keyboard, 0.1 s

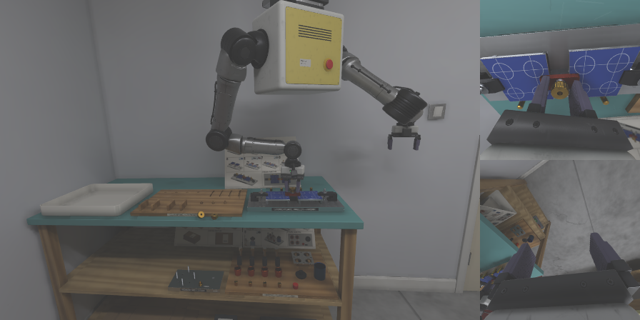R 781 190 1085, -1 100 0, 93 1 -37, 94. L 218 331 950, 0 100 0, -94 0 35, 36. Base. Camera 1228, -1 20 98, 100 4 0

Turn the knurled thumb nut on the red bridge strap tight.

L> z3
